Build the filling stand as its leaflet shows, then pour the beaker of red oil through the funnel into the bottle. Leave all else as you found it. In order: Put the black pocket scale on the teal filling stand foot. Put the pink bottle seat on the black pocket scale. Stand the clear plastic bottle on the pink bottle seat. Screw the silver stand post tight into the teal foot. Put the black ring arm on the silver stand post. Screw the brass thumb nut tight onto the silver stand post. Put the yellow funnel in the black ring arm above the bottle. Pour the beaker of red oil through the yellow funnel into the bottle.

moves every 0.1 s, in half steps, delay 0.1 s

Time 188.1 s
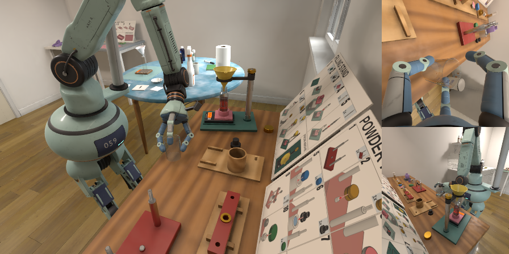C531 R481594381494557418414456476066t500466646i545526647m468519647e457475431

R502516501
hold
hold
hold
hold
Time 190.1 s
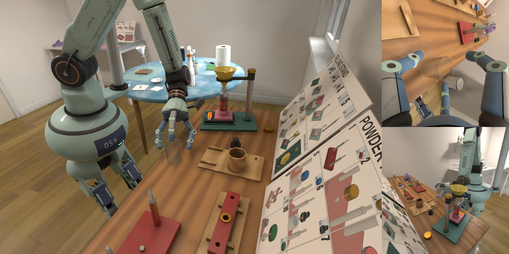C531 R482591385493557418414454476091t500446646i545526647m453527647e457475433

R503440523
R501434517
R501426510
R501420503
R500418500
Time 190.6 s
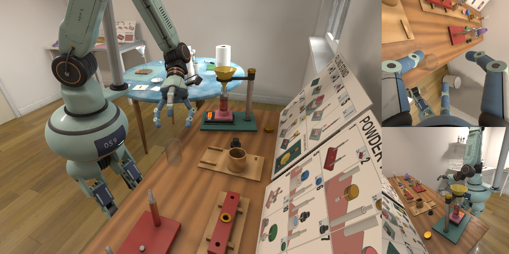C531 R482573390493557418414455476091t500446646i545526647m453527647e444464436

R500422500
R500454500
R502484501
hold
hold
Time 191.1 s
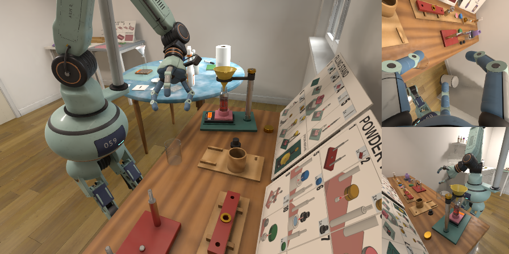C531 R482560390493557418414454476091t500446646i545526647m453527647e431458436

hold
hold
hold
hold
hold
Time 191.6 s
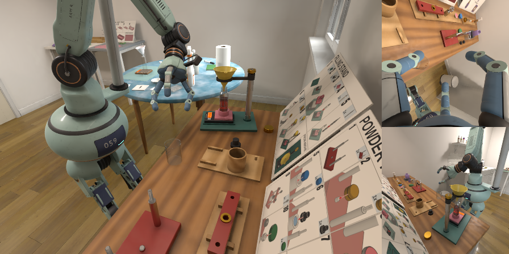C531 R482560390493557418414454476091t500446646i545526647m453527647e432458436

hold
hold
hold
hold
hold
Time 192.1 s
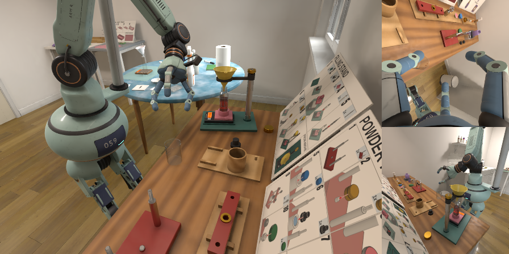C531 R482560390493557418414454476091t500446646i545526647m453527647e432458436

hold
hold
hold
hold
hold
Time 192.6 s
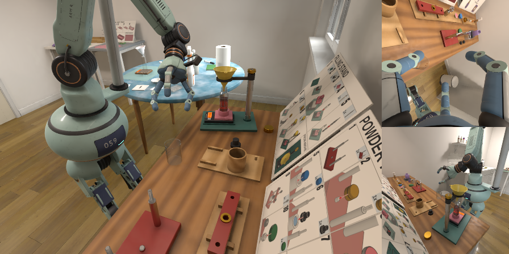C531 R482560390493557418414454476091t500446646i545526647m453527647e432458436

hold
hold
hold
hold
hold
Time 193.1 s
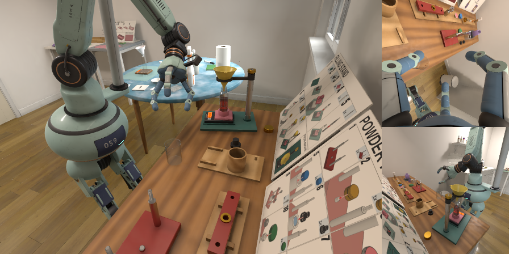C531 R482560390493557418414454476091t500446646i545526647m453527647e432458436

done
